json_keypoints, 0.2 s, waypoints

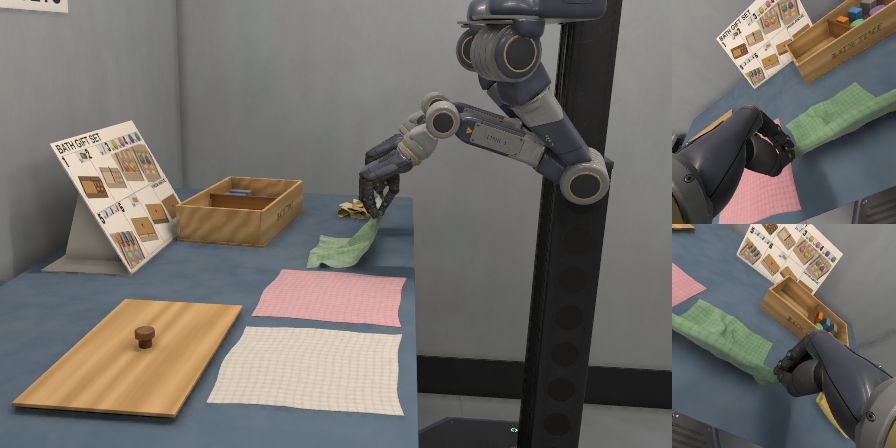R 314 -98 128, 7 9 -99, 100 1 7, 0, tips 13 43 122, 21 46 124, 2 47 125, -13 47 122, -28 49 109. L 312 126 128, 7 -8 -99, -100 0 -7, 0, tips 17 -35 123, 21 -48 125, 6 -45 124, -13 -47 122, -27 -49 109. Base. Camera 262 1563 475, 9 -96 -26, -100 -10 2
{"right": {"points": [305.3, -108.6, 247.3, 303.6, -98.4, 127.3, 323.5, -98.3, 128.7], "thumb": [12.8, 43.4, 121.6], "index": [21.4, 46.1, 124.3], "middle": [2.2, 47.1, 125.4], "ring": [-12.6, 46.8, 121.9], "little": [-27.8, 48.5, 109.3]}, "left": {"points": [303.5, 135.5, 247.6, 301.8, 125.6, 127.6, 321.8, 125.7, 128.9], "thumb": [16.8, -35.3, 123.2], "index": [21.5, -48.3, 124.9], "middle": [5.8, -44.6, 124.1], "ring": [-12.9, -46.9, 121.9], "little": [-27.2, -49.3, 109.5]}, "base": [0.0, 0.0, 0.000]}

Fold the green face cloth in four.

{"right": {"points": [297.4, -108.2, 243.3, 291.4, -98.4, 123.4, 311.4, -98.3, 124.1], "thumb": [19.6, 69.6, 107.5], "index": [18.2, 28.1, 114.9], "middle": [5.3, 37.7, 119.9], "little": [-27.8, 48.5, 109.4]}, "left": {"points": [294.8, 135.5, 243.5, 289.7, 125.6, 123.6, 309.9, 125.7, 124.4], "thumb": [18.8, -66.3, 108.5], "index": [18.5, -29.4, 115.4], "middle": [4.8, -36.8, 119.3], "ring": [-12.8, -47.5, 121.9], "little": [-27.2, -50.0, 109.5]}, "base": [0.0, -0.2, 0.000]}
